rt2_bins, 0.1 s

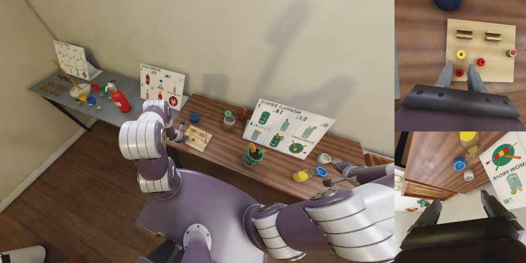R 415 -528 253, 51 -42 -75, 63 77 -1, 93. L 406 283 39, 47 -12 -87, -24 -97 0, 36. Base. Camera 6 26 855, 49 21 -84, 38 -92 0

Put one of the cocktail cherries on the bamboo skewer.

0 128 128 128 128 128 128 2 128 128 127 127 129 129 157 128 128 128
